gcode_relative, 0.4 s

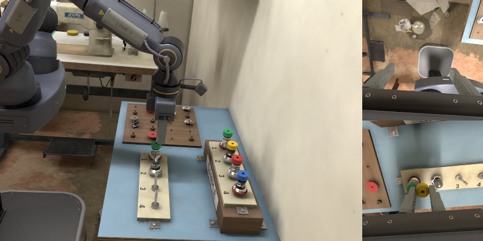R 505 -408 956, 0 0 -100, -2 -100 0, 25. L 356 206 1124, 0 0 -100, 0 -100 0, 110. Base. Camera 430 -1270 1451, 13 88 -46, 99 -9 11

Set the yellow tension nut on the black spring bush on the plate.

T1 G91 G1 X-9.4 Y-33.6 Z-14.7 A0.0 B0.0 C0.0 S15.5
T2 G91 G1 X0.0 Y-0.5 Z0.1
